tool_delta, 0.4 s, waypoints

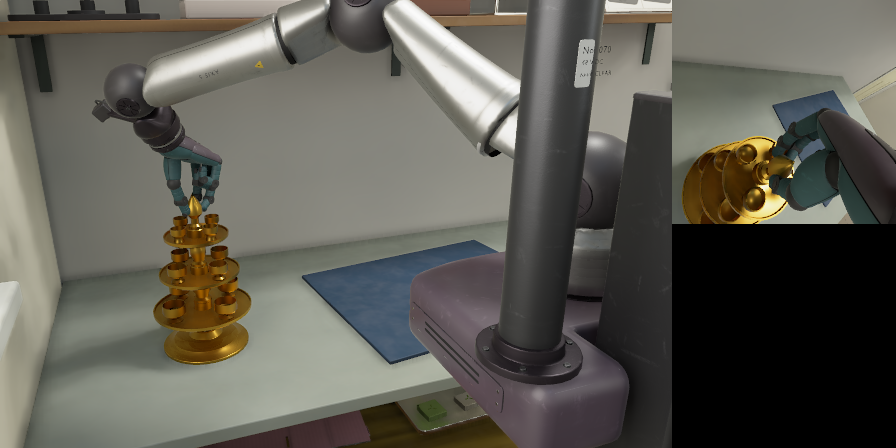R -251 301 947, 0 100 0, 48 0 88, 19, tips 14 29 124, 24 62 125, 5 64 125, -10 43 56, -22 42 50. Base. Camera 569, 0 34 94, 100 1 0

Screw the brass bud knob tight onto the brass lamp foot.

R499500499500500560485t504529489i498487495m500486494r500500500l501499500 B499500500
